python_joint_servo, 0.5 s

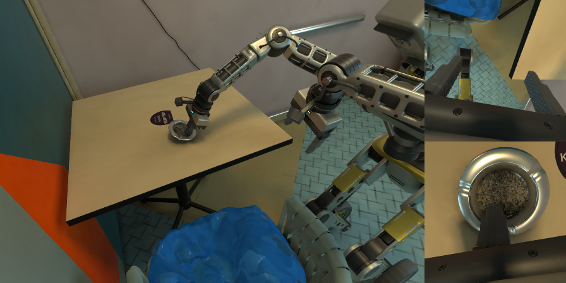R joints -53 140 23 73 106 -45 22, 597 -456 774, 40 -28 -87, -6 -96 28, 0. L joints 123 11 -95 88 126 -75 76, 387 -82 933, 1 -33 -95, 1 -95 33, 89. Torso joints 188. Camera 776 305 1343, -26 -73 -63, -91 40 -8
right.servo_j([-0.927, 2.442, 0.393, 1.268, 1.843, -0.783, 0.380])
right.gripper.move(0.000)
left.servo_j([2.148, 0.195, -1.650, 1.530, 2.202, -1.306, 1.331])
left.gripper.move(0.089)
torso.move(0.188)

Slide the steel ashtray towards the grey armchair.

right.servo_j([-0.729, 2.355, 0.363, 1.628, 1.801, -0.907, 0.540])
left.servo_j([2.062, 0.316, -1.675, 1.749, 2.113, -0.971, 1.402])
left.gripper.move(0.075)
torso.move(0.189)
